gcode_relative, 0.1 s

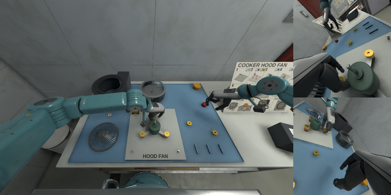R 471 -358 903, 0 0 -100, 63 78 0, 19, tips 15 23 124, 16 71 125, 6 43 74. L 433 -53 846, 0 0 -100, -46 89 0, 17, tips 15 -24 124, 15 -70 125, 7 -43 74. Base. Head 0 49. Camera 156 0 1333, 66 0 -75, 0 -100 0

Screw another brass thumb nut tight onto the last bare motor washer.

T1 G91 G1 X0.0 Y0.0 Z0.0 A0.0 B0.0 C0.0 S19.3
T2 G91 G1 X12.4 Y7.4 Z-0.1
